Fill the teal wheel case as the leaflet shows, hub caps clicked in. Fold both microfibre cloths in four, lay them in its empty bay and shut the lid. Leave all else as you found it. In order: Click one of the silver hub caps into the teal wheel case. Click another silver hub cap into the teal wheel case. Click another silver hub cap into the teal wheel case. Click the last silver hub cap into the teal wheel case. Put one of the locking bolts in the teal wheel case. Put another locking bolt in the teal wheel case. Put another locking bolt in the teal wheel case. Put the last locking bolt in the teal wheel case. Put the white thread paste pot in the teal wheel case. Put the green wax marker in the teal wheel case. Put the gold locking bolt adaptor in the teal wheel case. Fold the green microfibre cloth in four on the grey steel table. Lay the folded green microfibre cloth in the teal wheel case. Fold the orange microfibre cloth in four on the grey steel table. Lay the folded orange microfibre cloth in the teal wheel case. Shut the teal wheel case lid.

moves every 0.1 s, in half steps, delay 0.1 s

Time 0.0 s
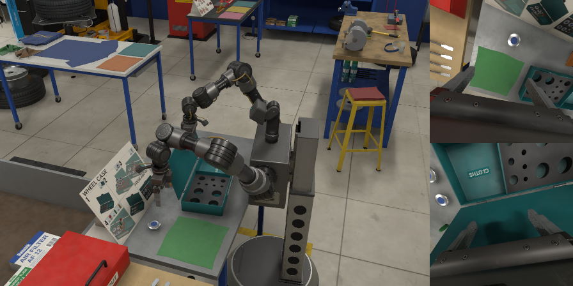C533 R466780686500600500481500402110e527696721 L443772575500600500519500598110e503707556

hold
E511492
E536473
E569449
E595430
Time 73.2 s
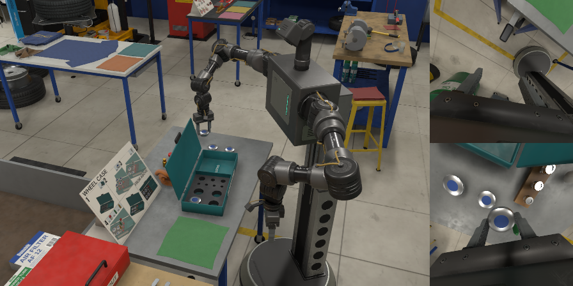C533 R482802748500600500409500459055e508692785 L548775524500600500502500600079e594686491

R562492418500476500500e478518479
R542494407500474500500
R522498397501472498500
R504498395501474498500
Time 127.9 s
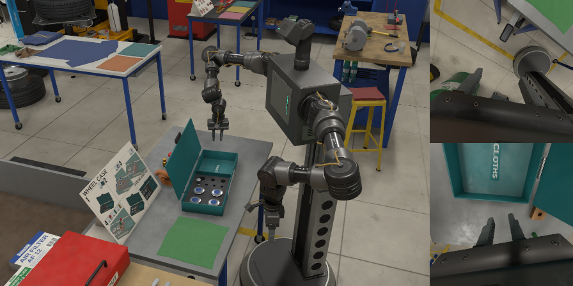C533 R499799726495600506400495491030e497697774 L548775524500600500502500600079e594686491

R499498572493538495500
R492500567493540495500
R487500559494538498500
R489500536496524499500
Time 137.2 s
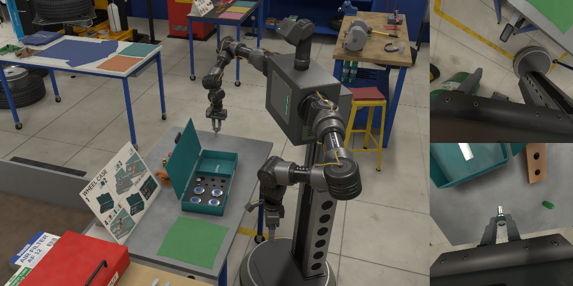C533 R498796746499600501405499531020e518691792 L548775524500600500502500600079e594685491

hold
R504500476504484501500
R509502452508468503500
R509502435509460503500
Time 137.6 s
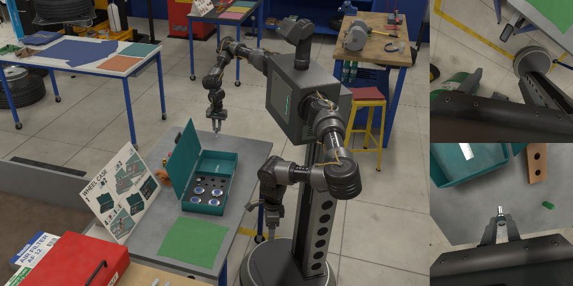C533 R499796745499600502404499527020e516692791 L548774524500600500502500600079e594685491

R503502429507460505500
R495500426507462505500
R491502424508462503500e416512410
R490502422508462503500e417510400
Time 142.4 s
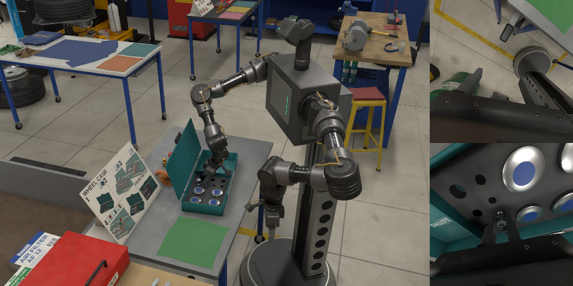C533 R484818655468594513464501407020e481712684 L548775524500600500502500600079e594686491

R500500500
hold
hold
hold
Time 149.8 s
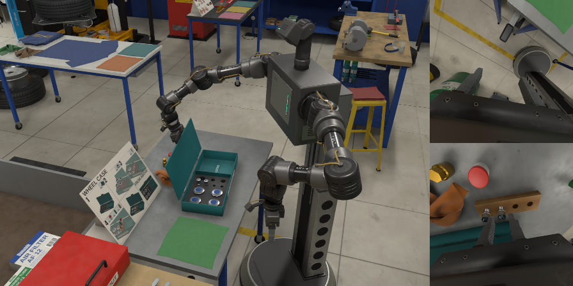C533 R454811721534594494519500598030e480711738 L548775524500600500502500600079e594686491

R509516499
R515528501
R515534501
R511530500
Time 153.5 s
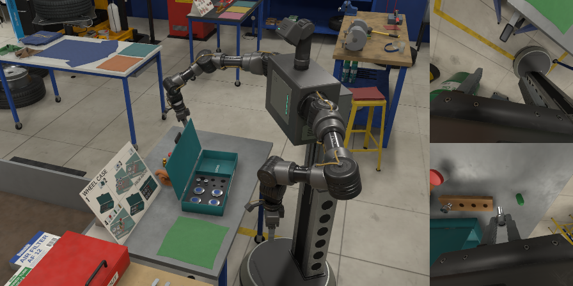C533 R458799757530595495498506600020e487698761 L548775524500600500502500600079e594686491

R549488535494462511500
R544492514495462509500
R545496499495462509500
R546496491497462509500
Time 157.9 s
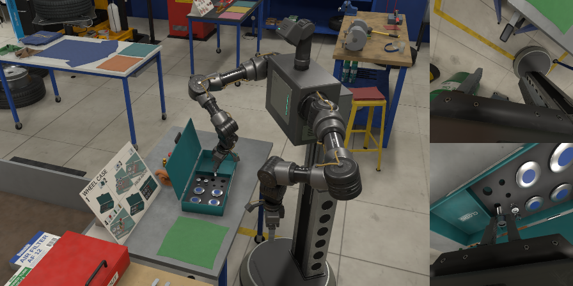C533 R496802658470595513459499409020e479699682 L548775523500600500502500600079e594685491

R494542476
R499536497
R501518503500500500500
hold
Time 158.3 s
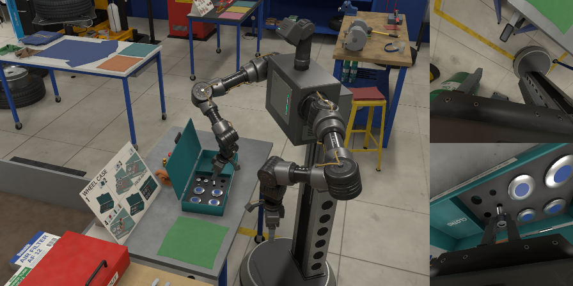C533 R494810653468594512464500407020e482706676 L548775524500600500502500600079e594685491

hold
hold
R500500500
R500504500
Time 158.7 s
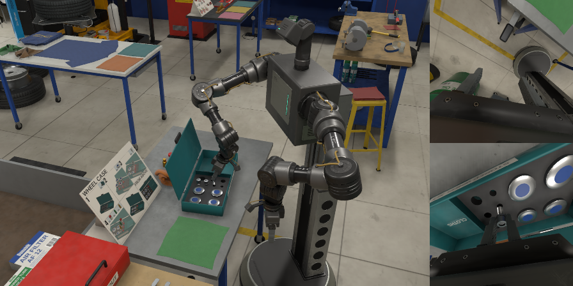C533 R495810653468594512464500407020e482706676 L548775523500600500502500600079e594685491

R500508500
R500508500
R500508500
R500508500
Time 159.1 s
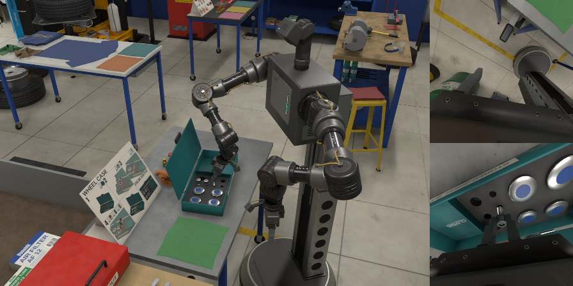C533 R494811653468594512464500407020e483707676 L548775524500600500502500600079e594685491

R500508500
R500508500
R502508501
R501506503
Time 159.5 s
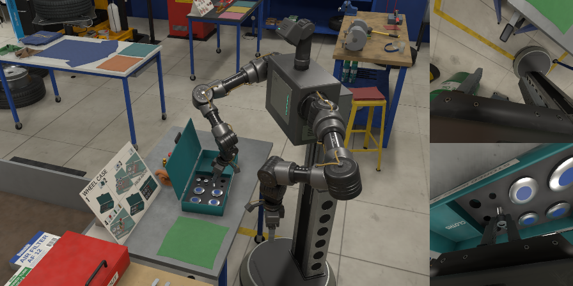C533 R494813653468594512464500407020e483709676 L548775524500600500502500600079e594685491

R500506500
R500508500
R500508500
R500508500
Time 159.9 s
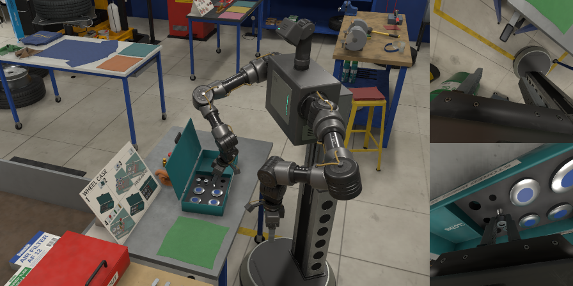C533 R495815653468594512464500407020e483710676 L548775524500600500502500600079e594685491

R500508500
R502508501
R499508502
R499508502
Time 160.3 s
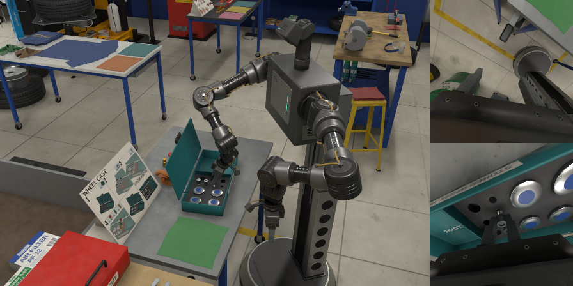C533 R495817653468594512464500407020e484711676 L548775524500600500502500600079e594685491

R500508500
R500506500
R502506501
R502508501
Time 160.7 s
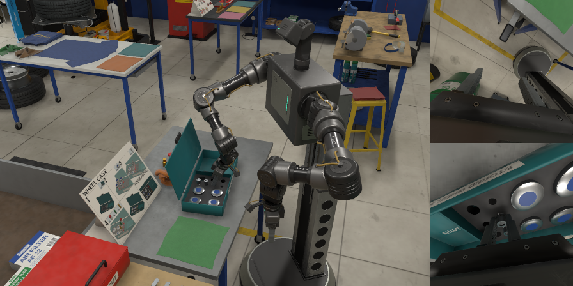C533 R494818653468594512464500407020e484713676 L548775524500600500502500600079e594685491

R500500500
hold
hold
hold
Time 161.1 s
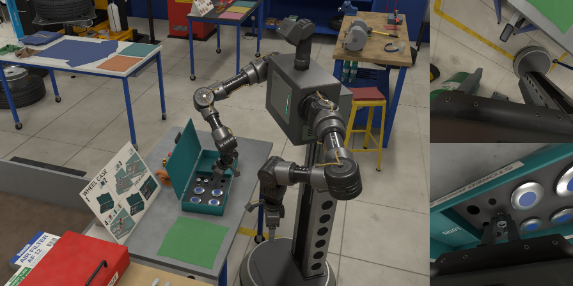C533 R494818653468594512464500407020e484713676 L548775524500600500502500600079e594686491

hold
hold
R502500501500500500510
hold
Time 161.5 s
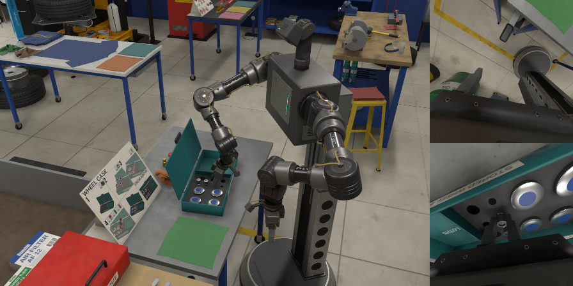C533 R494818653468594512464500407020e484713676 L548775524500600500502500600079e594685491

hold
hold
hold
hold
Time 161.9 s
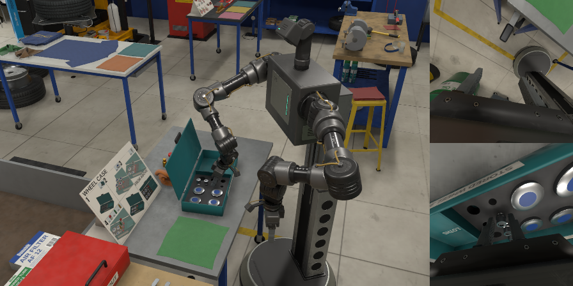C533 R495818653468594512464500407030e484713676 L548775524500600500502500600079e594685491

R507474498
R513450500
R517438523497510497500
R521440552494520494500
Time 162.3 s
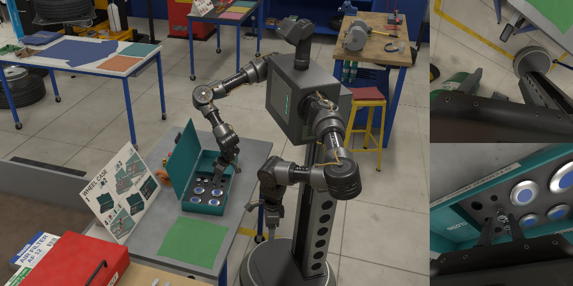C533 R496812653468594512464500407030e484709675 L548775524500600500502500600079e594685491

R519452582490528492500
R517470600489532490500
R513480611487536489500
R511482610489536490500
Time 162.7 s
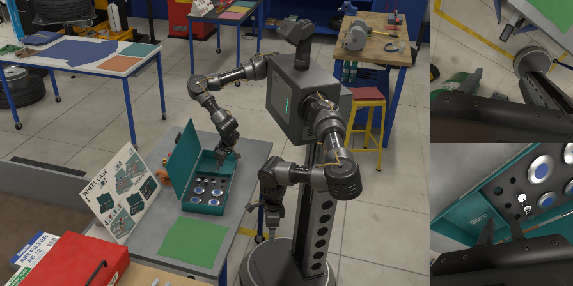C533 R500803670476597511446496416030e477703689 L548775524500600500502500600079e594686491

R509486597490538492500
R507492581493538495500e492488604
R504494576493538495500e502486599
R504496576495538496500e507490605
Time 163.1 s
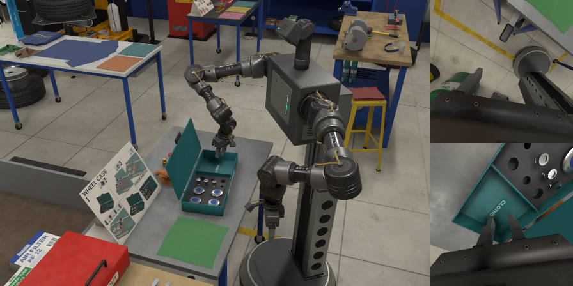C533 R502800689483598509425493434030e474700714 L548775524500600500502500600079e594685491

R501496579495540496500e522508627
R500498581495540496500e530508639
R502498584493538495500
R502498582492538497500e554496637
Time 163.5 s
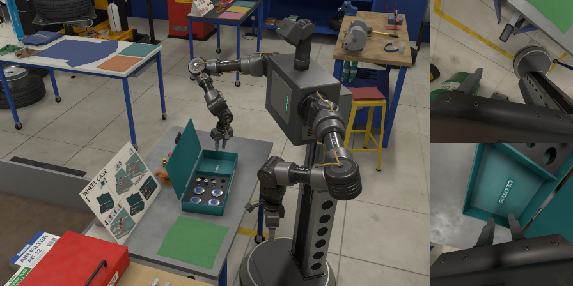C533 R502800703488599509411494455030e478700739 L548775524500600500502500600079e594685491

R501498579494538498500e565500632
R501496579495540496500e574496623
R500496581495540496500e577484611
R500498581492538497500
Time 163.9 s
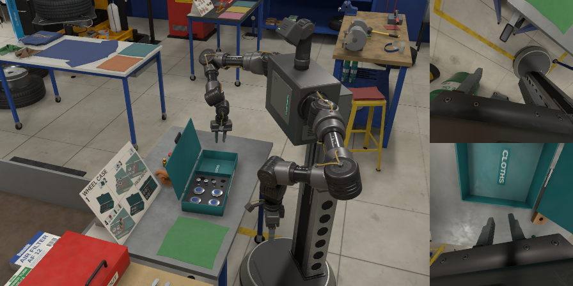C533 R503799723494600507401495486030e491699766 L548775524500600500502500600079e594685491

R497498578492538497500
R493498576495540496500
R485498569495538496500
R479500563495538496500
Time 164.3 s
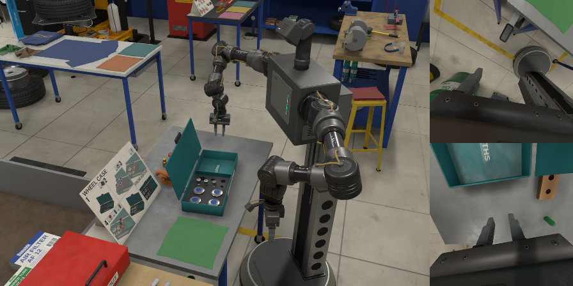C533 R502799739498600504401497514030e508695785 L548774524500600500502500600079e594686491

R474502554495538496500
R471502549498540495500
R470502542500540494500
R471502534503536492500
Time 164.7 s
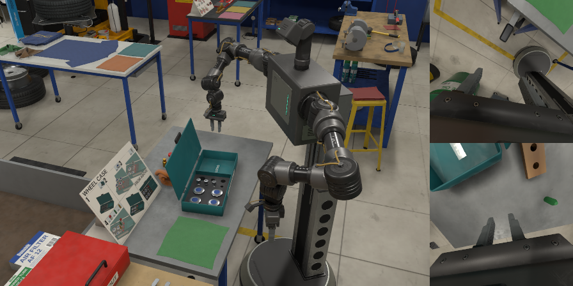C533 R496799750502600501409502541030e518693792 L548775524500600500502500600079e594686491

R481502518502522494500
R492500505
hold
hold
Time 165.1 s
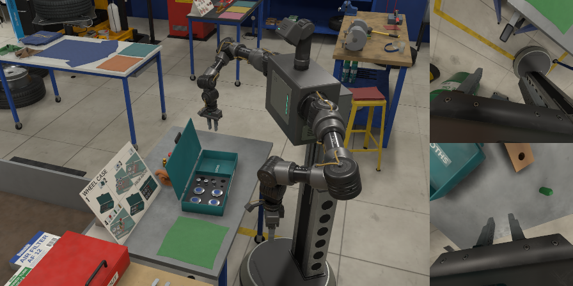C533 R493799753506600501415504553030e517693792 L548775524500600500502500600079e594686491

hold
R488502510503516497500
R471504521505530493500
R460504524505538491500e471496481
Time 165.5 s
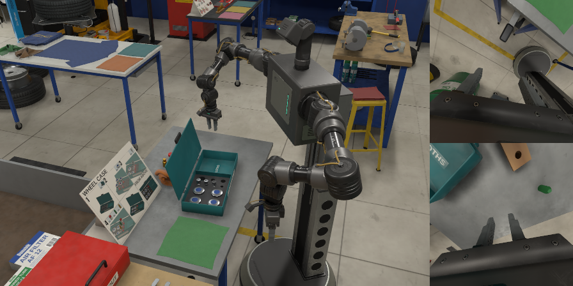C533 R492799755507600502419504559030e517693792 L548775524500600500502500600079e594686491

R456504522505538491500
R453504519503538491500
R451506518503538491500
R450504516503538491500
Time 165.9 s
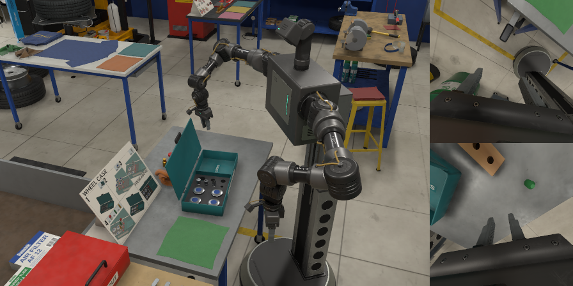C533 R482800759514599502439508579030e510693787 L548775524500600500502500600079e594686491

R450504516505538491500
R450506514505538491500
R451506512505538491500
R455506507503538491500
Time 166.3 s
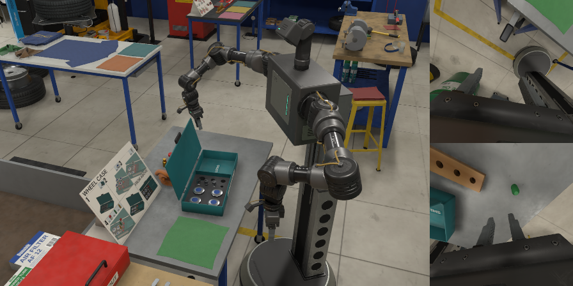C533 R472802762522598500464508593030e503695780 L548775524500600500502500600079e594686491

R459506502503538491500
R458508493506538489500
R454512479506536489500
R458520446508534490500
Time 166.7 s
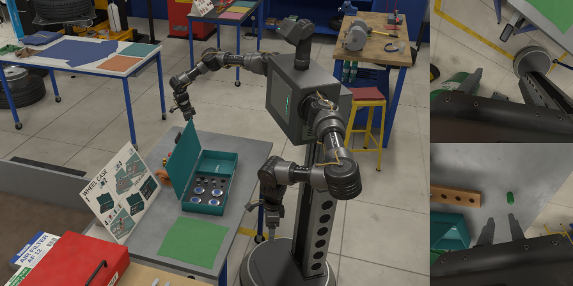C533 R463803762528596495491507599030e494699770 L548774524500600500502500600079e594686491

R463524414510532491500
R473522394507524492500
R482518387506516496500
R486514386503510499500
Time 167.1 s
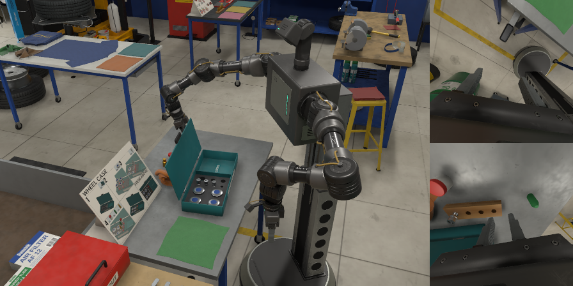C533 R455808744533594494512502599030e484707752 L548775524500600500502500600079e594686491

R487510389502506501500
R488510393502506501500
R489510402503506499500
R489506424
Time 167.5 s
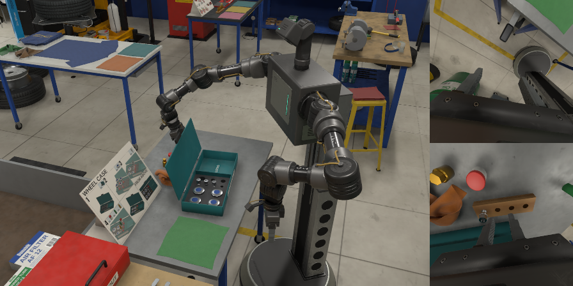C533 R453810721533594494517500598030e480710739 L548775524500600500502500600079e594686491

R492504446500502500500
R497502473
hold
hold
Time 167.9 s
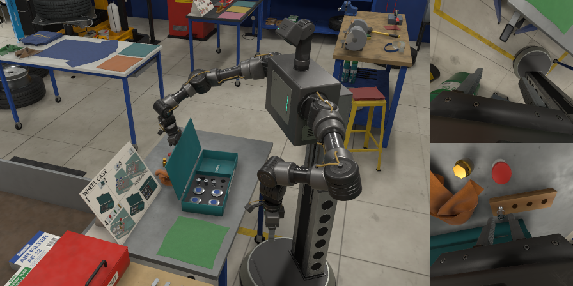C533 R452811711534594494519499598030e478712729 L548775523500600500502500600079e594686491

R499500502
hold
hold
hold
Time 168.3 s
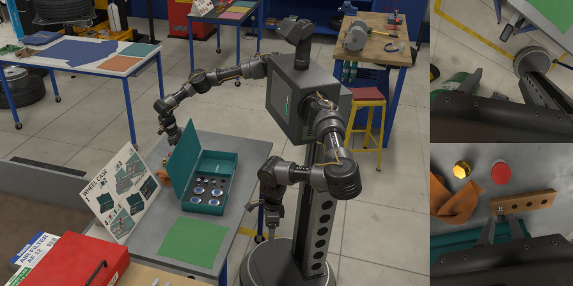C533 R451811712533594494519500598030e478712729 L548775524500600500502500600079e594686491

R504508499
R508518496
R512528496
R512532496
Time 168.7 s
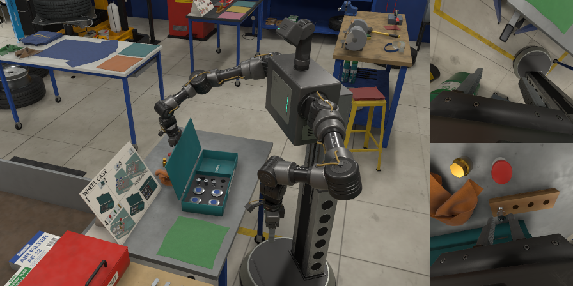C533 R452813711533594494519500598030e479713729 L548775524500600500502500600079e594686491

R511530498
R507520498
R504510499
hold
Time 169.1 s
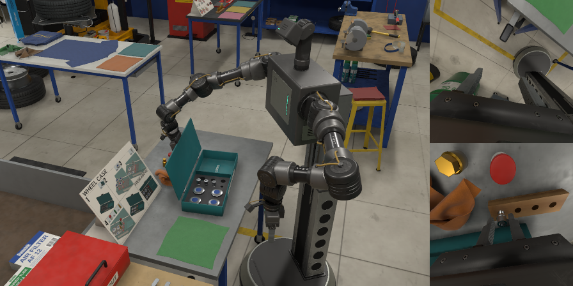C533 R454818711533594494519500598030e480717728 L548775524500600500502500600079e594686491

hold
R500500500500500500470
hold
hold
hold
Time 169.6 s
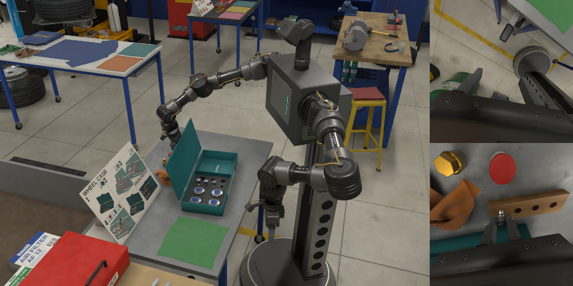C533 R454819711533594494519500598020e480718728 L548775524500600500502500600079e594686491

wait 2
R502494501
R502486501
R500478500
R501476503498502499500
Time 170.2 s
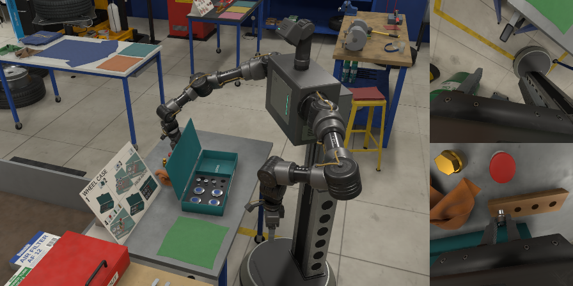C533 R455817711533594494519500598020e480717729 L548775524500600500502500600079e594686491

R502480501
R500486500
R500492500
hold
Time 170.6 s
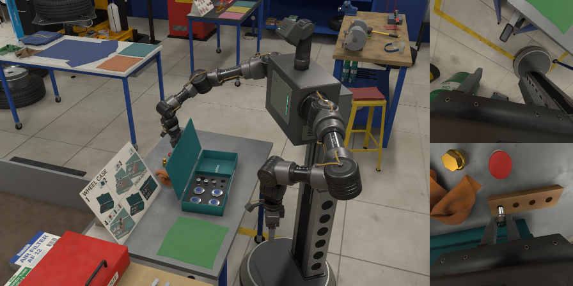C533 R455814711533594493520500598020e480714732 L548775524500600500502500600079e594686491

hold
R493484512
R487468529501498498500e494468506
R488462564501496498500e499458527
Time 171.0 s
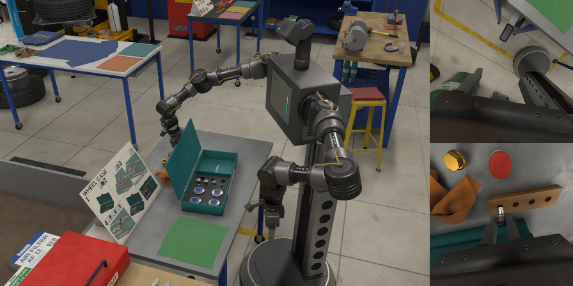C533 R454812711534594493519500598020e479713733 L548775524500600500502500600079e594686491

R496468592e504464548
R503472610498498499500
R506472613496494499500
R510472612497488501500
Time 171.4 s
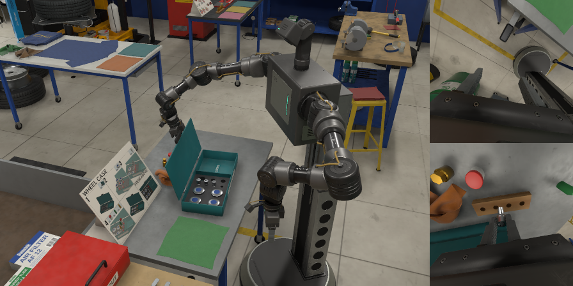C533 R453805728534594493517500598020e480706742 L548775523500600500502500600079e594685491

R515474610495480507500
R523474606494472511500
R531476601492470510500
R540480578492468510500
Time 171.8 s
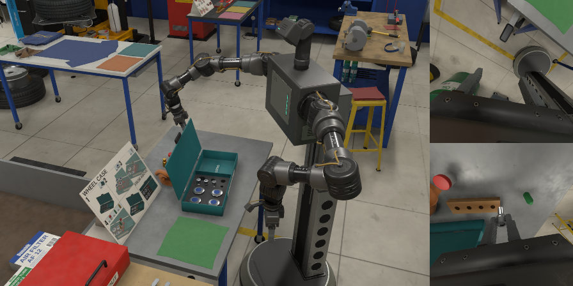C533 R456800751532595495504504600020e486699758 L548775524500600500502500600079e594685491

R547486553493464512500
R545490527494462511500
R543492509495462509500
R546494497497462509500
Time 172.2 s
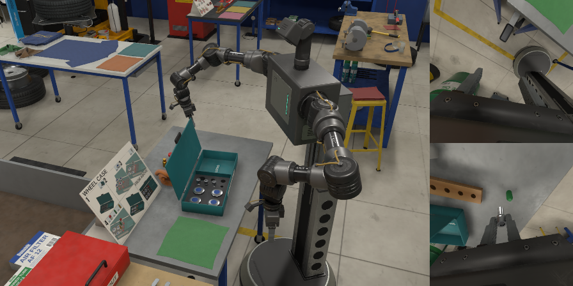C533 R465797763525597497478509597020e496693774 L548774524500600500502500600079e594685491

R548496490497464509500
R552498487495464509500
R552498485495462509500
R553498483497462509500
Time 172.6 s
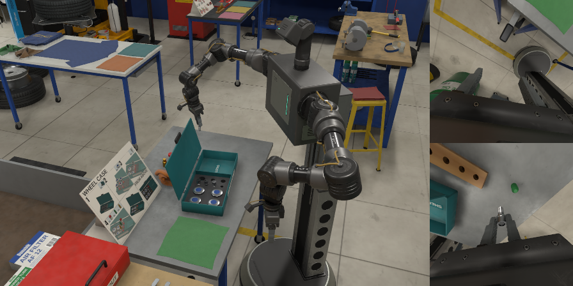C533 R475796762519598500452509587020e505690783 L548775524500600500502500600079e594685491

R556498482497462509500
R552498479495464509500
R549498477495464509500
R545500476497462509500
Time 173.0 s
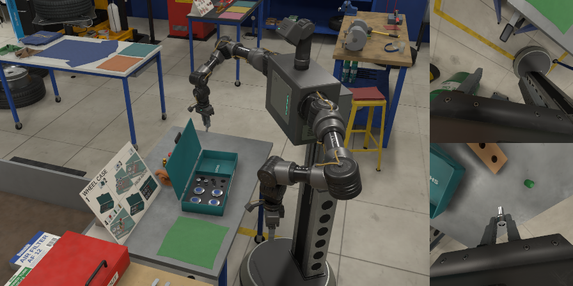C533 R486796758511599502430507571020e513690790 L548775524500600500502500600079e594685491

R544500473497462509500
R539500468495462509500
R536498464497462508500
R536500460500462506500
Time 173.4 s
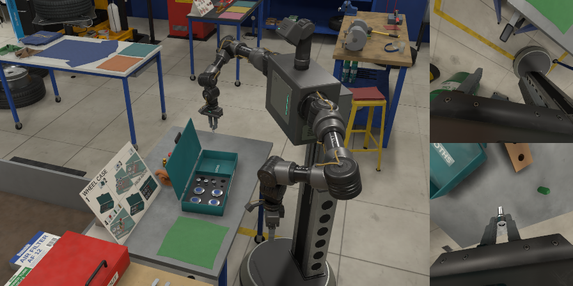C533 R495796752504600501413503549020e519690793 L548775524500600500502500600079e594685491

R533500457501464504500
R522500470501478503500
hold
hold
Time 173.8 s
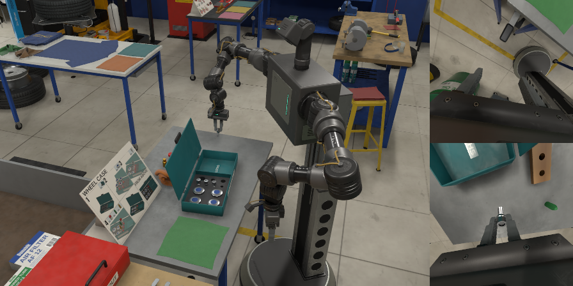C533 R501796745500600502404499527020e516692792 L548775524500600500502500600079e594685491

hold
hold
R510500474501484503500
R520500445504468506500
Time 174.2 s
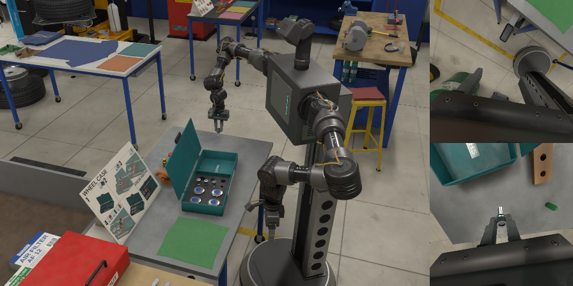C533 R501796745500600502404499527020e516692792 L548775524500600500502500600079e594685491

R522502427506462506500
R515502423507462505500
R512502421508462503500
R509502422508462503500e405518387
